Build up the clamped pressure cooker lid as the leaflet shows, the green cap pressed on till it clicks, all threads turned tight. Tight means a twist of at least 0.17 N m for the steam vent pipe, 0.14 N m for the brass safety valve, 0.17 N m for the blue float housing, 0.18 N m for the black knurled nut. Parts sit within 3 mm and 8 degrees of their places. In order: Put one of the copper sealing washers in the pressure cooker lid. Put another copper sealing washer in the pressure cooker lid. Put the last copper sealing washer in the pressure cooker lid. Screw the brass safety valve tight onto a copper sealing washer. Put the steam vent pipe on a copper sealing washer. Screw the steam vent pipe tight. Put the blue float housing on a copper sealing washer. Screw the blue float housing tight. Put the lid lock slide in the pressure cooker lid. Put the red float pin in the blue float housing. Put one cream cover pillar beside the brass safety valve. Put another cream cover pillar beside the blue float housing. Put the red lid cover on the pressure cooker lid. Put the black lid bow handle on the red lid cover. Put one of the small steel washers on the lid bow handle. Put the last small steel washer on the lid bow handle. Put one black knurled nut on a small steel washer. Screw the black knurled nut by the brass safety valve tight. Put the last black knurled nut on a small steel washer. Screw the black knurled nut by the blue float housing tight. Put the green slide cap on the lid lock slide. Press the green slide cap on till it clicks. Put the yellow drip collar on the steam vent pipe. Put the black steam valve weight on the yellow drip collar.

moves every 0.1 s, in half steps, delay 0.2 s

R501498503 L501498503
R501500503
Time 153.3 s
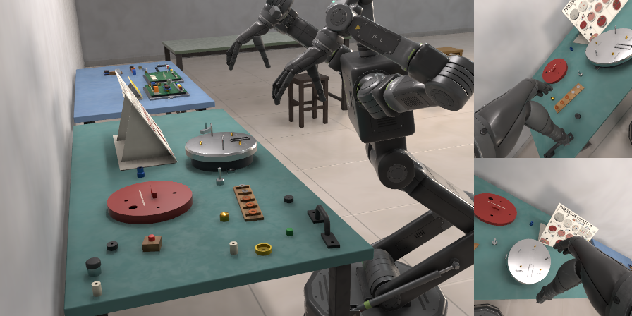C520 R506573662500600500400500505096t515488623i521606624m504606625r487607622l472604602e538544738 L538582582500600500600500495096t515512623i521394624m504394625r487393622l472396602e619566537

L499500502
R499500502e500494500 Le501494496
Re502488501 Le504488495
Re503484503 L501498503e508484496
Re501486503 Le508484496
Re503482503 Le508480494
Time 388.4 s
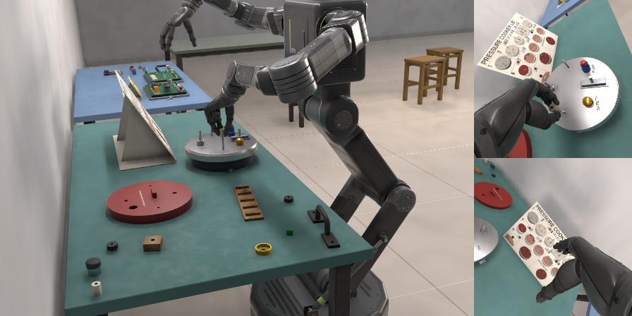C520 R445564731500600500419500441096t515488623i521606624m504606625r487607622l472604602e509547802 L483622645500600500573500432010t515466624i523441625m506442625r490457556l478458551e531564555

hold
hold
hold
hold
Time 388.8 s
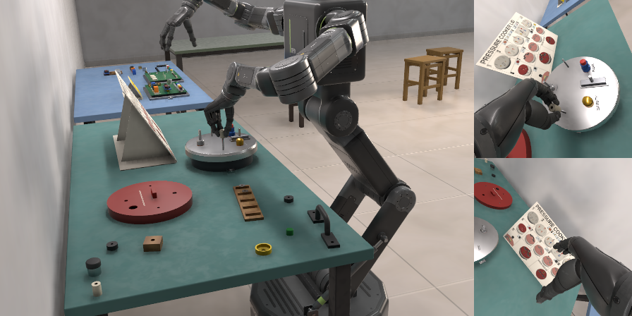C520 R445564731500600500419500441096t515488623i521606624m504606625r487607622l472604602e509547802 L483622645500600500573500432010t515466624i523441625m506442625r490457556l478458551e531564555

L503498497t498490497m500506497
hold
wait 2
L503508497
L503518497e500502500
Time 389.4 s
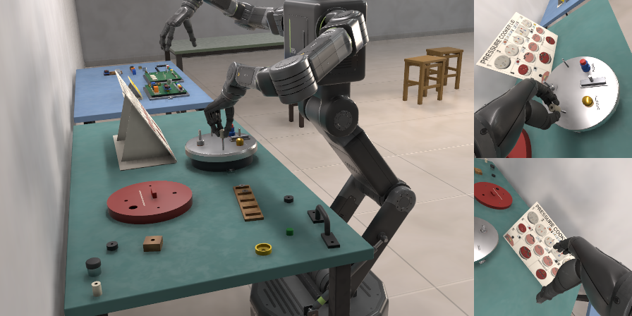C520 R445564731500600500419500441096t515488623i521606624m504606625r487607622l472604602e509547802 L483622644500600500573500432010t514466624i523441625m506442625r490457556l478458551e531564555

L503524497e500504500
L503524497e500510503
L503530497499500499500
L503532497t502490497
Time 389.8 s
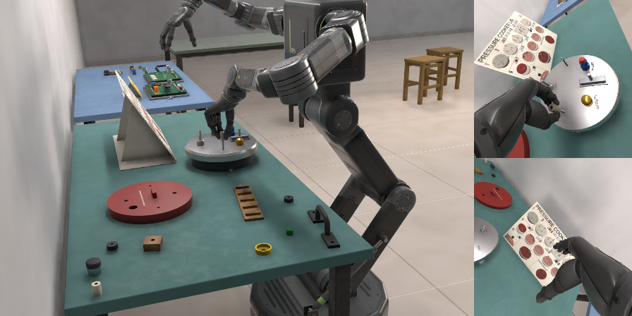C520 R445564731500600500419500441096t515488623i521606624m504606625r487607622l472604602e509547802 L483624644499600501573501432009t514466624i523441625m506442624r490457556l478458551e531564555

L503532497
L501524499t503494499m500502500
L500514500t502500500i500499500m500499501
L500508500i500499501
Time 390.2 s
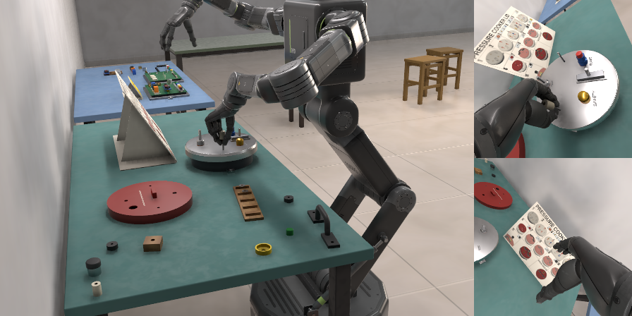C520 R445564731500600500420500441096t515488623i521606624m504606625r487607622l472604602e509547802 L483630644500600500573500432000t513459622i523445624m506447623r490457556l478458551e532568556

Lt501504501i501496501m500495501r500501502l500501501
Lt500511502i501491502m501489502r500501503l501502505
Lt500515502i501488501m501486501r500502508l500501505
Lt500512501r500501505l501501507
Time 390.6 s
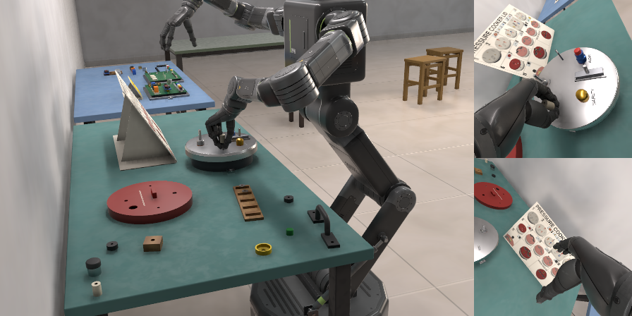C520 R445564731500600500420500441096t515488623i521606624m504606625r487607622l472604602e509547802 L483632644500600500573500432001t515460622i523443624m506445624r490457556l478459551e532569556

Li500495500m500495500
Lr500500502l501501503
hold
L501486499r500500502
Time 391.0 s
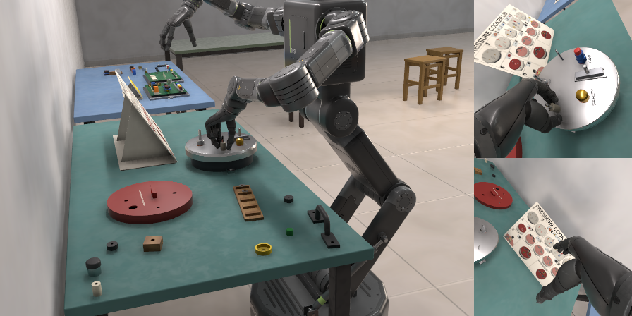C520 R445564731500600500419500441096t515488623i521606624m504606625r487607622l472604602e509547802 L483633644500600500573500432028t515474624i524432625m507431625r490459563l479461559e532569556

L501466499
L501442496r500501501
L502426491500498500500r500501501
L506424473500494500500
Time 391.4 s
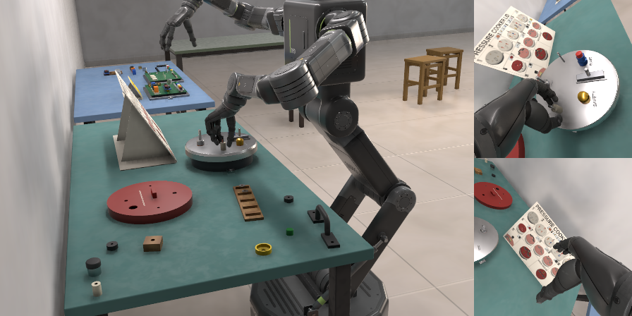C520 R445564731500600500419500441096t515488623i521606624m504606625r487607622l472604602e509547802 L483628644500600500573500432030t515475624i524431625m506431625r490459565l479461560e532568556

L509434446500490500500
L512460422500488500500e566460455
L513488409500488500500e579472456
L514520415501488499500e576490464
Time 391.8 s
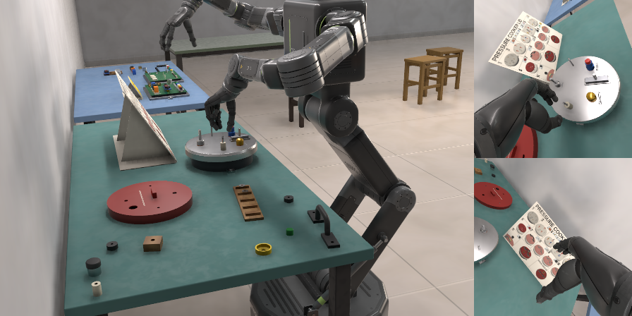C520 R445564731500600500419500441096t515488623i521606624m504606625r487607622l472604602e509547802 L484615637500600500577500436030t515475624i524431625m506431625r490460566l479461560e535560551

L510550433501490499500
L508552459500492500500
L504530481
L501508496
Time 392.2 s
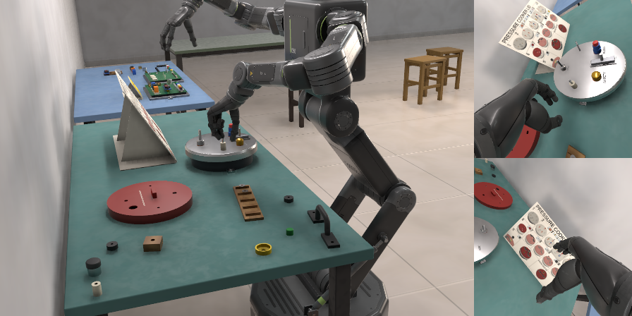C520 R445564731500600500420500441096t515488623i521606624m504606625r487607622l472604602e509547802 L487620622500600501581500442030t515475624i524431625m506431625r490460566l479461560e550557544

hold
hold
hold
hold
B502503500
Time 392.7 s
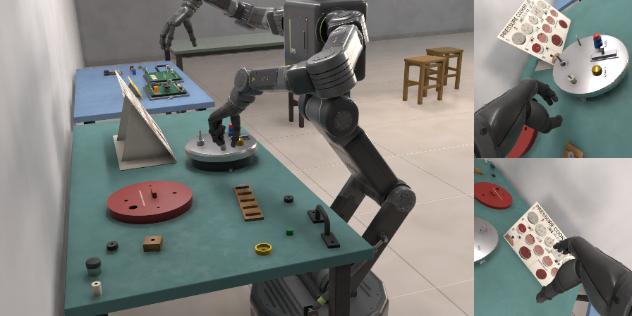C520 R445564731500600500419500441096t515488623i521606624m504606625r487607622l472604602e509547802 L487623621500600500582500443030t515475624i524431625m506431625r490460566l479461560e552559544

B507511500
B514522500
B522533500
B528542500
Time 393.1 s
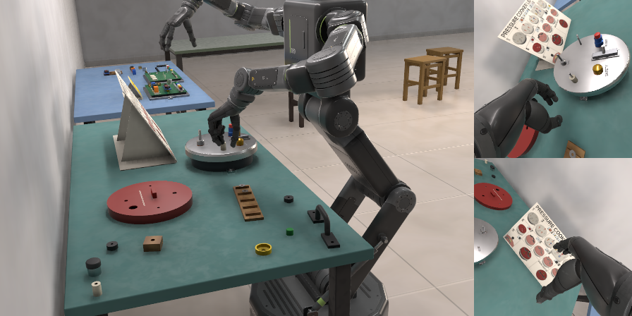C520 R445564729500600499419499441096t515488623i521606624m504606625r487607622l472604602e508547800 L486622619499600500582500443030t515475624i524431625m506431625r490460566l479461560e551559542

B532549499
L497500494 B534552499
B535553499
B533549500
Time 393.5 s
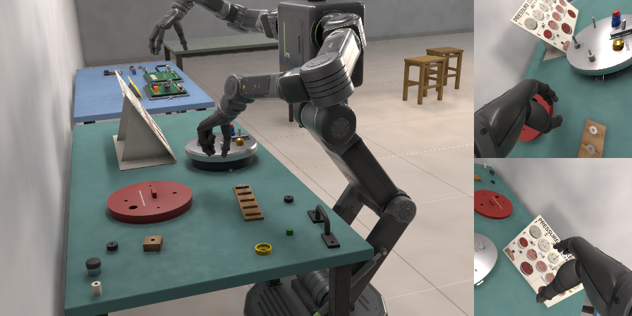C520 R438564706500600500420500441096t515488623i521606624m504606625r487607622l472604602e501547780 L479623596500600500582500443030t515475624i524431625m506431625r490460566l479461560e546559523

B530544500
B524536500
B518527500
B510515500
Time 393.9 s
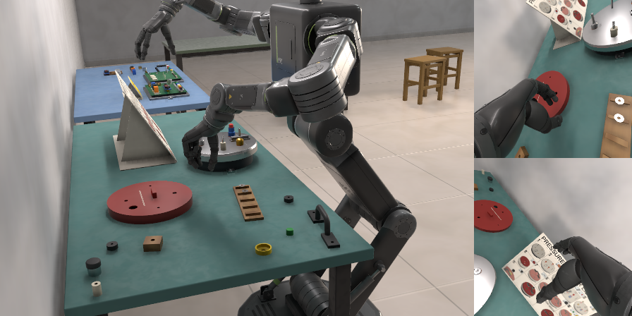C520 R430564683500600500419500441096t515488623i521606624m504606625r487607622l472604602e495547757 L472623573500600501582501442030t515475624i524431625m506431625r490460566l479461560e538559499

hold
hold
hold
hold
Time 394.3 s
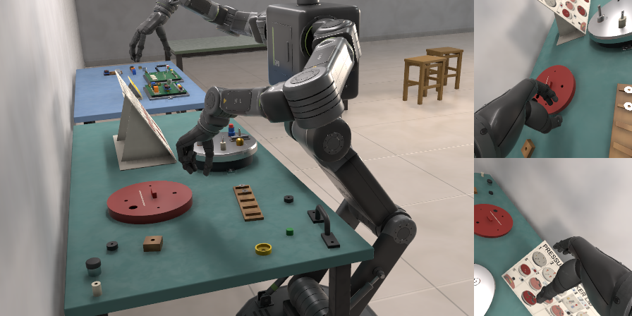C520 R429564677500600500419500441096t515488623i521606624m504606625r487607622l472604602e493547748 L470622567500600501582501442030t515475624i524431625m506431625r490460566l479461560e535559490

hold
hold
hold
hold
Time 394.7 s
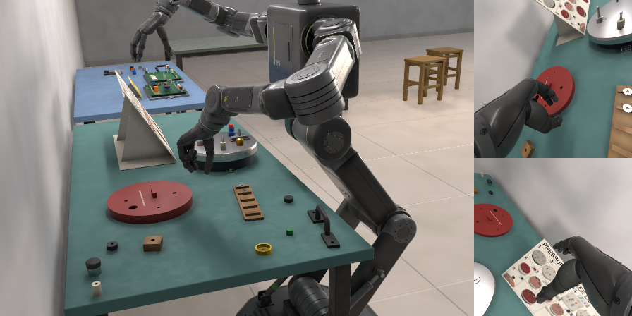C520 R429564677500600500419500441096t515488623i521606624m504606625r487607622l472604602e492547748 L470622567500600500582500442030t515475624i524431625m506431625r490460566l479461560e535559490

hold
L491488481500494500500
L480482457500488500500
L466482431500482500500
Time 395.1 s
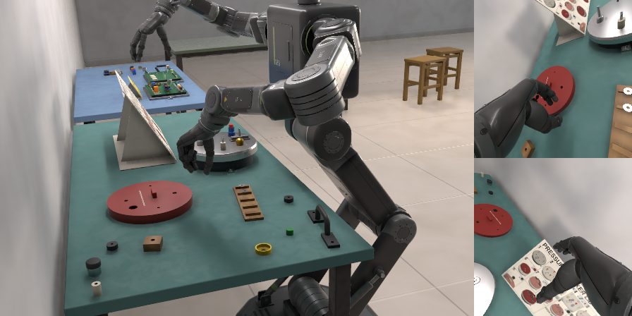C520 R429564677500600500419500441096t515488623i521606624m504606625r487607622l472604602e492547748 L470622567500600500582500443030t515475624i524431625m506431625r490460566l479461560e535559490

L458488415500478500500
L454492406500474500500
L452496402500472500500
L452500402500474500500
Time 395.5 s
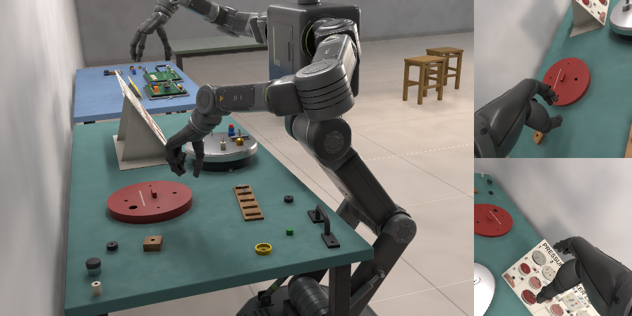C520 R429564677500600500419500441096t515488623i521606624m504606625r487607622l472604602e492547748 L463619553500600500589500454030t515475624i524431625m506431625r490460566l479461560e539556489

L451504400500474500500
L449506399500472500500
L451508403499472501500e490494502
L451508403499474501500
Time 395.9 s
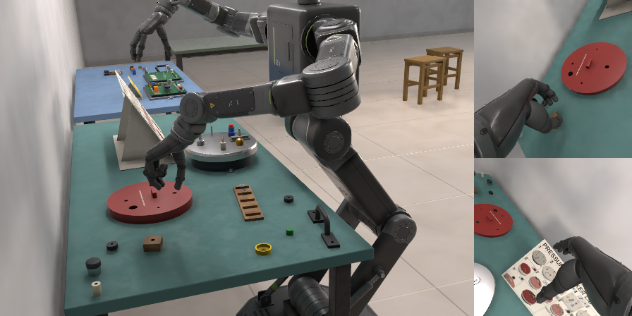C520 R429564677500600500419500441096t515488623i521606624m504606625r487607622l472604602e492547748 L453620533500600501596500472030t515475624i524431625m506431625r490460566l479461560e542555488

L450508400499474501500
L451510400500474500500
L452514404499474499500
L452518404497472500500
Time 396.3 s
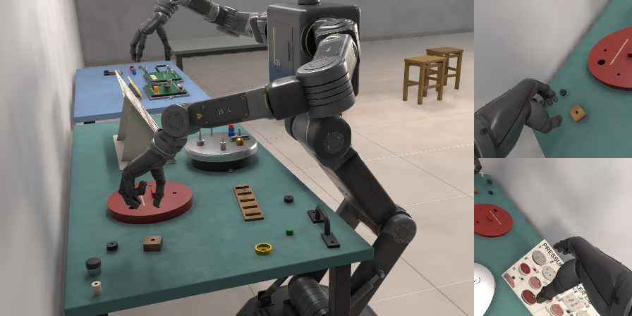C520 R429564677500600500419500441096t515488623i521606624m504606625r487607622l472604602e492547748 L442622513500600501599500490030t515475624i524431625m506431625r490460566l479461560e540554488

L452520404499472501500
L452522404499474501500
L454528406499474501500
L455536413499476501500
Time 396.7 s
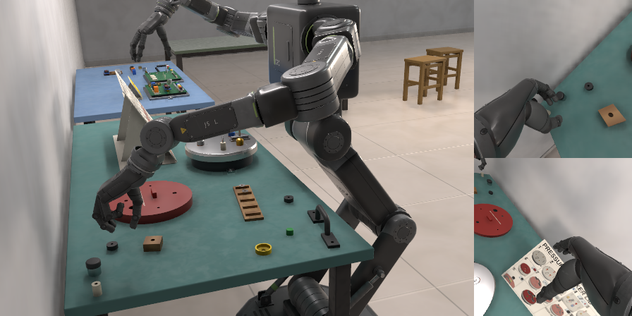C520 R429564677500600500419500441096t515488623i521606624m504606625r487607622l472604602e492547748 L432626494500600501600500509030t515475624i524431625m506431625r490460566l479461560e533557491

L461544424499478501500
L471548443499482501500
L483550465499486501500
L492534485497492500500
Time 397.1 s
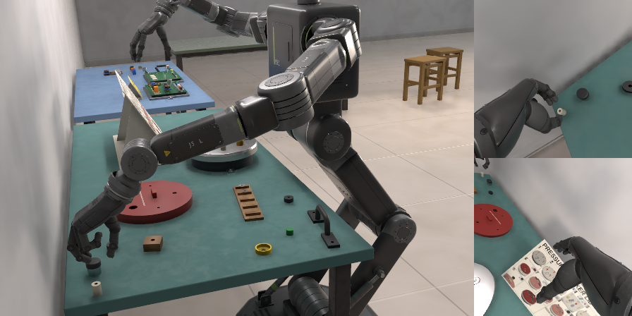C520 R428564677500600500419500441096t515488623i521606624m504606625r487607622l472604602e492547748 L424634477500600501597500525030t515475624i524431625m506431625r490460566l479461560e522562496

L498512496
hold
hold
hold
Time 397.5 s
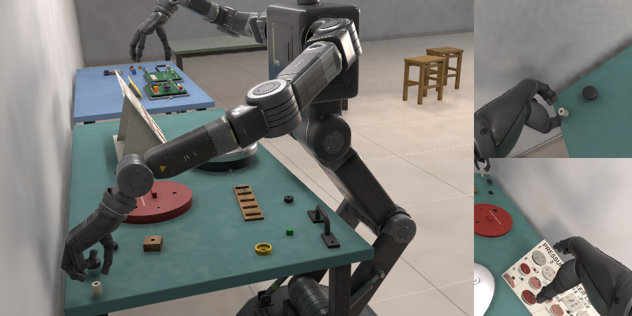C520 R428564677500600500419500441096t515488623i521606624m504606625r487607622l472604602e492547748 L422639473500600500596500529030t515475624i524431625m506431625r490460566l479461560e516567501

hold
hold
L500498503
hold
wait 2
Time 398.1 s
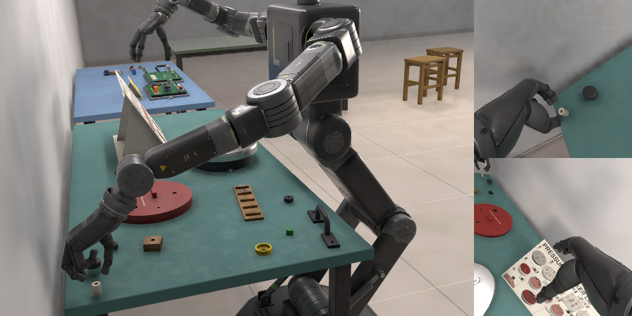C520 R428564677500600500419500441096t515488623i521606624m504606625r487607622l472604602e492547748 L422639473500600500596500529030t515475624i524431625m506431625r490460566l479461560e516567501

L503512500
L504526501e493508507
L504536501
L501532501
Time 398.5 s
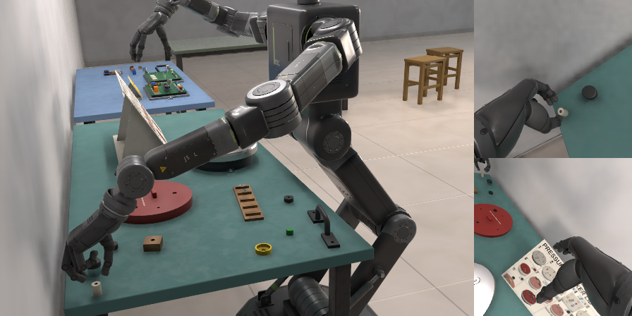C520 R429564677500600500419500441096t515488623i521606624m504606625r487607622l472604602e492547748 L422641474500600500596500529030t515475624i524431625m506431625r490460566l479461560e516567501

L501530501
L503520500
L503510500
hold
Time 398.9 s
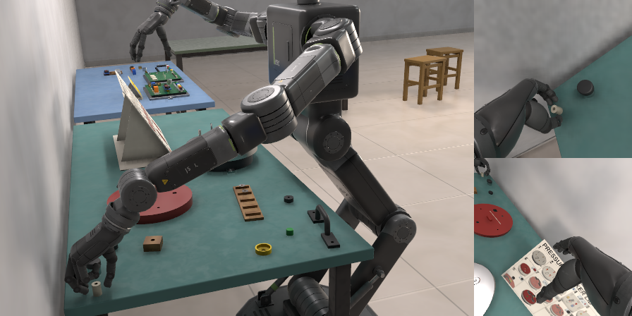C520 R428564677500600500419500441096t515488623i521606624m504606625r487607622l472604602e492547748 L422648474500600500596500529030t515475624i524431625m506431625r490460566l479461560e514571504

hold
Lt500498500i500503500m500502500
Lt500496500i500505500m500504500
Lt500496500i500505500m500504500
Lt500496500i500505500m500504500
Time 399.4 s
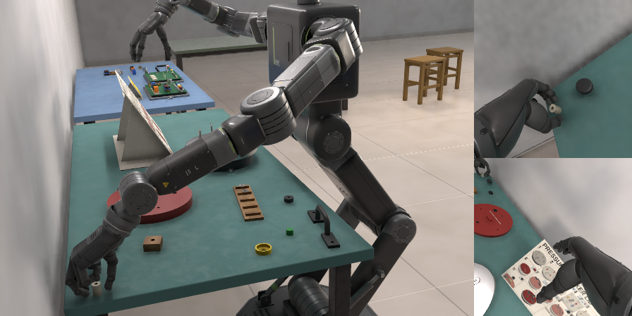C520 R428564677500600500419500441096t515488623i521606624m504606625r487607622l472604602e492547748 L422649474500600500596500529029t515475624i524432625m506431625r490460566l479461560e514572505

Lt500496500i500505500m500504500
Li500505500m500504500
Lt500496500i500506500m500505500
Lt499496500i500506500m500505500
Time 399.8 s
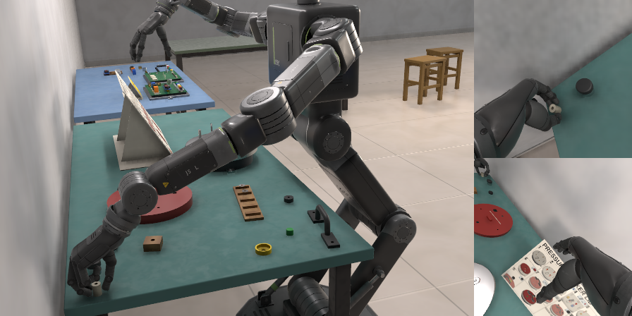C520 R428564677500600500419500441096t515488623i521606624m504606625r487607622l472604602e492547748 L422649474500600500596500529017t515470624i524438626m506437625r490460566l479461560e514572505

Lt500501500i500506500m500505500
Lt500496499i499502499m500501499
Lt501490497i499502498m500502498r500499498l500499498
Lt502486496i499503498m500502498r500500497l501500497
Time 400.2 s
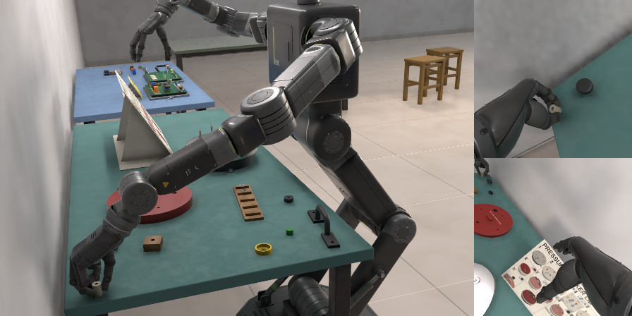C520 R428564677500600500419500441096t515488623i521606624m504606625r487607622l472604602e492547748 L422649474500600500596500529011t515469625i524444626m507441626r490460566l479461560e514572505

Lm499504498r500500497l501500497
Li499506498m499506498r500500497l501500497
Li498507498r500500497
Lr500500497l500500498
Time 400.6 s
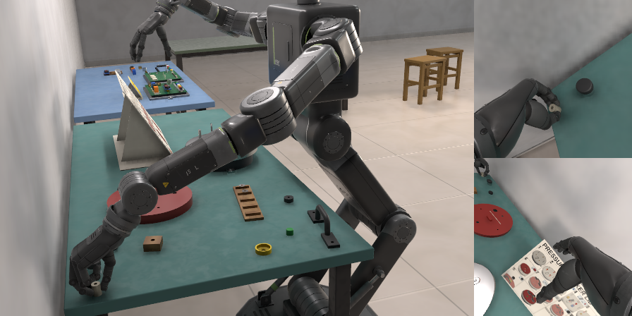C520 R428564677500600500419500441096t515488623i521606624m504606625r487607622l472604602e492547748 L422649474500600500596500529010t515466624i524443626m506440625r490460563l479461557e514572505

Lt501490497r500500497l500500498
hold
L500488500r500499498l500499498
L501466499
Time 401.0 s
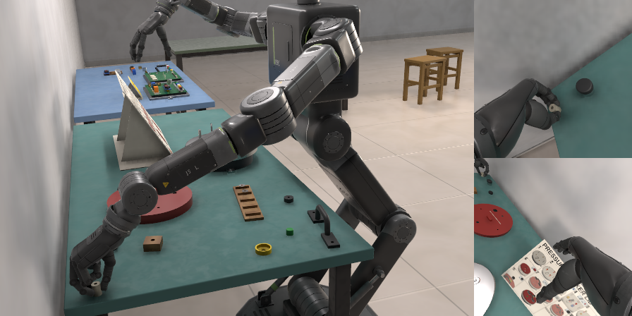C520 R428564677500600500419500441096t515488623i521606624m504606625r487607622l472604602e492547748 L422649474500600500596500529009t515466624i524443626m506441625r491460559l479461554e514572505

L501442499
L503424500i499507497r499499499l500499499
L503432503
L503460500
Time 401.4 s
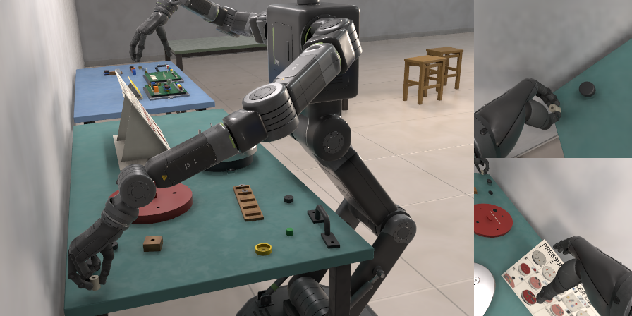C520 R428564677500600500419500441096t515488623i521606624m504606625r487607622l472604602e492547748 L422643474500600500596500529009t515466624i524443626m506441625r491459558l479460552e515568502

Lr500499499l500499499
hold
hold
L501498501
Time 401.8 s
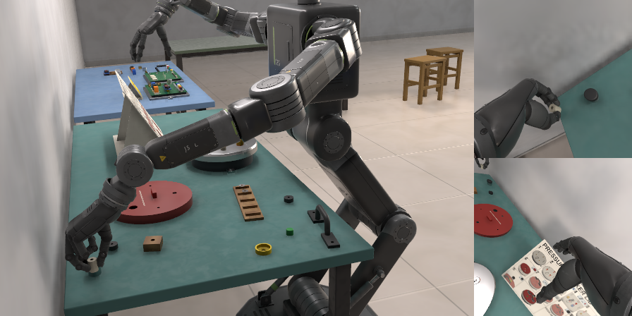C520 R429564677500600500419500441096t515488623i521606624m504606625r487607622l472604602e492547748 L422634474500600499596500529009t515466624i524443625m506441625r490458557l478459551e518564499

B497494500
B492484500
B486473499
B481463499
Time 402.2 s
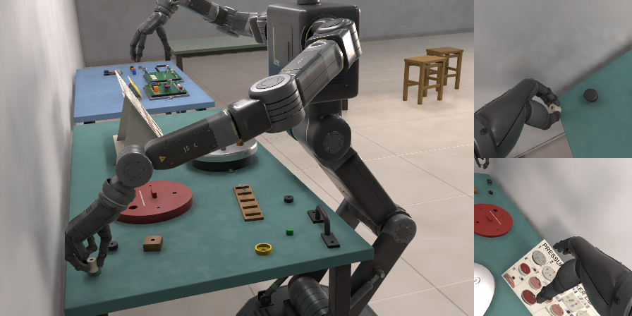C520 R428564677500600500419500441096t515488623i521606624m504606625r487607622l472604602e493547749 L422635474500600500596500529009t515466624i524443625m506441625r490458556l478458551e518564500

B477454499
B474447499
B471443498
B470441498
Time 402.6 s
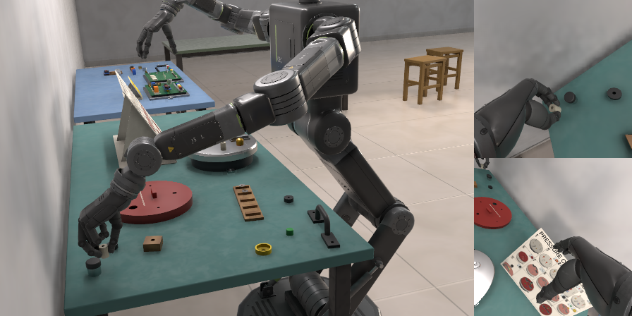C520 R432564694500600500419500441096t515488623i521606624m504606625r487607622l472604602e497546766 L425635491500600500596500529009t515466624i524443625m506441625r490458556l478458551e521564516

B471442499
B472444499
B475450499
B479458498
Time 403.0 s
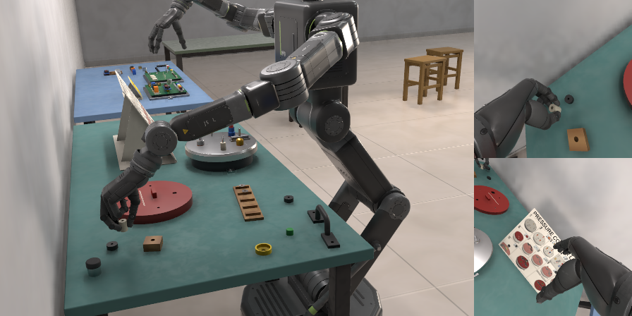C520 R437564722500600500419500441096t515488623i521606624m504606625r487607622l472604602e502547793 L429634519500600500596500529009t515466624i524443625m506441625r490458556l478458551e525564543

B483467499
B489478499
B494489500
hold
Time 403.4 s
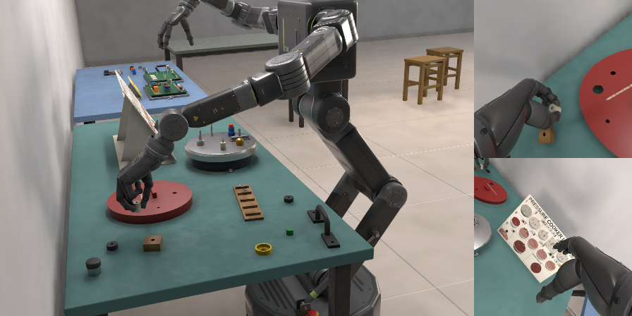C520 R442564744500600499419500442096t515488623i521606624m504606625r487607622l472604602e506547813 L433634541500600499596500528009t515466624i524443625m506441625r490458556l478458551e529564564

hold
hold
hold
hold
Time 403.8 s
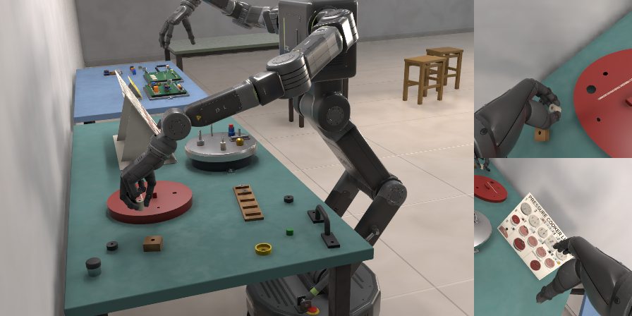C520 R442564745500600500419500442096t515488623i521606624m504606625r487607622l472604602e506547816 L434635542500600500596500528009t515466624i524443625m506441625r490458556l478458551e530564567

hold
hold
hold
hold
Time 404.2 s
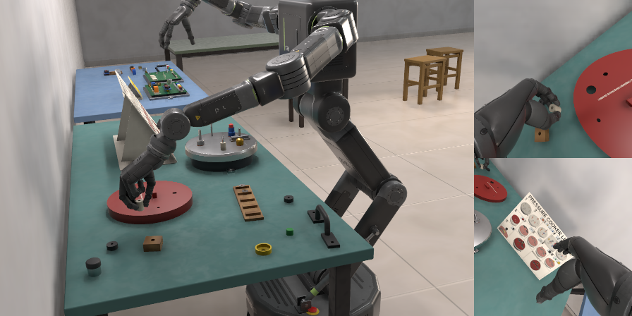C520 R442564746500600500419500442096t515488623i521606624m504606625r487607622l472604602e507547816 L433634543500600500596500528009t515466624i524443625m506441625r490458556l478458551e530564567

E488500
E461500
E427500
E398500
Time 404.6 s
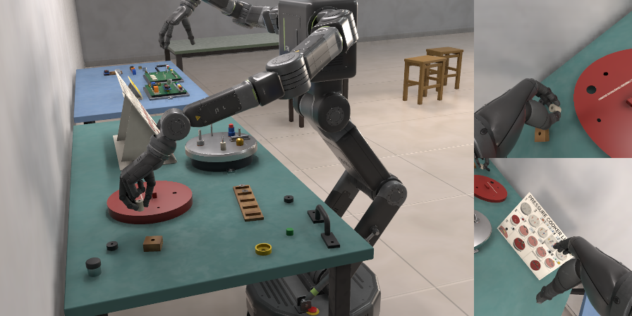C520 R442564746500600500419500442096t515488623i521606624m504606625r487607622l472604602e507547816 L433635543500600500596500528009t515466624i524443625m506441625r490458556l478458551e530564567

E384500
E390500
E415500
hold
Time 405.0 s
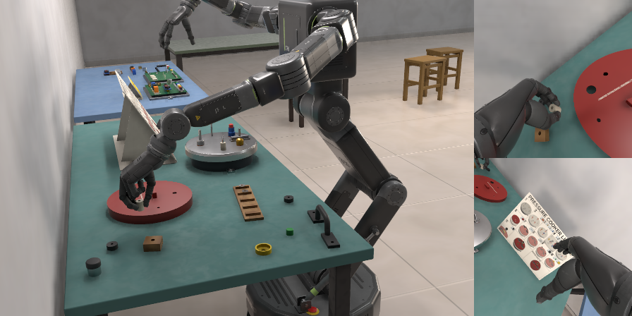C520 R442564746500600500419500442096t515488623i521606624m504606625r487607622l472604602e507547816 L434635543500600500596500528009t515466624i524443625m506441625r490458556l478458551e530564567

hold
hold
hold
hold
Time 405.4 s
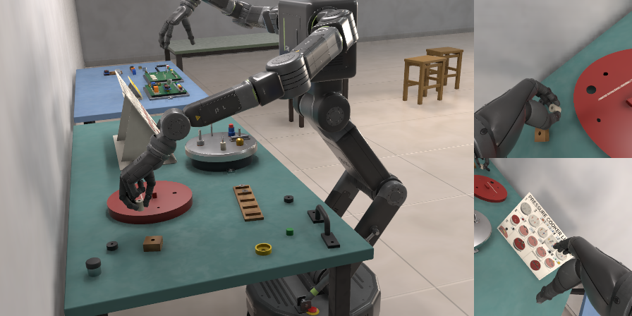C520 R442564746500600500419500442096t515488623i521606624m504606625r487607622l472604602e507547816 L433635543500600500596500528009t515466624i524443625m506441625r490458556l478458551e530564567

hold
hold
L503478508500502500500
L509458523500504500500
L515446547500506500500
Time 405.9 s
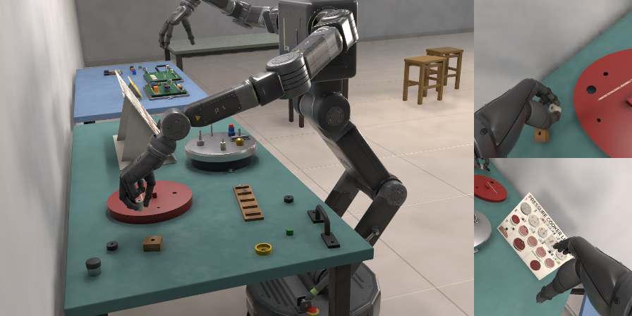C520 R442564746500600500419500442096t515488623i521606624m504606625r487607622l472604602e507547816 L434634543500600500596500528009t515466624i524443625m506441625r490458556l478458551e530564567

L523448574500508500500
L528454594502510500500
L529460606502510500500
L531468610500512500500e527480486
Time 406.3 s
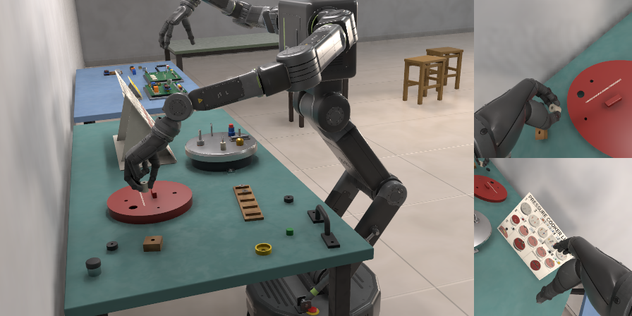C520 R442564746500600500419500442096t515488623i521606624m504606625r487607622l472604602e507547816 L437625554500600499597500524009t515466624i524443625m506441625r490458556l478458551e535559563

L531472612500512500500e515480491
L533478612502512498500
L531480612502512498500
L533482614500512498500
